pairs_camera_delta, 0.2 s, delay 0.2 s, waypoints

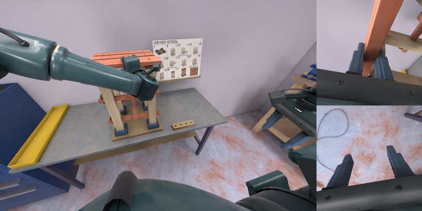R 369 91 329, 1 76 65, -2 -65 76, 61. L -143 -176 446, -52 -60 61, -1 72 69, 18. Base. Head -15 41. Camera 632, 0 -76 -65

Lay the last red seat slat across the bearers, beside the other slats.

R: position x=+0 y=-2 z=+2 rotation rx=-0.1 ry=-0.8 rz=+0.3 | L: position x=+0 y=+6 z=+7 rotation rx=-4.2 ry=+0.7 rz=-0.8 grip=-17 | base forward=+1 left=+0 turn_left=+0.0 | head pan=+0.7 tilt=+0.0
